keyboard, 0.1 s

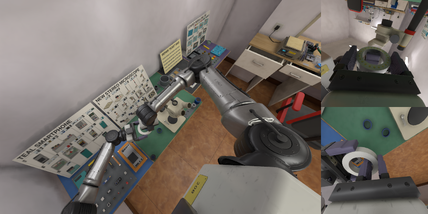R -62 614 190, 0 100 0, 95 0 32, 19. L -102 633 176, 95 5 32, -32 0 95, 82. Base. Camera 832, 0 89 46, 100 0 0

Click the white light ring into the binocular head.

R> z15 L> x12
